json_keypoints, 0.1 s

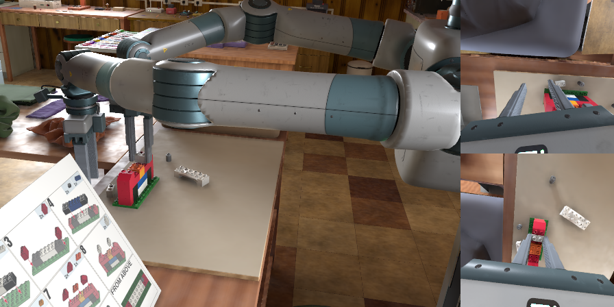R 736 12 96, 0 0 -100, -100 -8 0, 30. L 792 161 92, 0 0 -100, 30 -95 0, 58. Base. Camera 254 974 580, 23 -89 -41, -96 -26 3
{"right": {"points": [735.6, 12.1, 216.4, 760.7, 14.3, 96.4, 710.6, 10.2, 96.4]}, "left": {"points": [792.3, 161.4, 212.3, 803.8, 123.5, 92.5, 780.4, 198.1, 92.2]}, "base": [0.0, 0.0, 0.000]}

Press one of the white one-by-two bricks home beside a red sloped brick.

{"right": {"points": [732.2, 10.8, 215.1, 752.7, 12.6, 95.2, 712.4, 9.2, 95.1]}, "left": {"points": [792.6, 161.3, 212.1, 804.0, 123.4, 92.2, 780.6, 198.0, 91.9]}, "base": [0.1, 0.0, 0.000]}
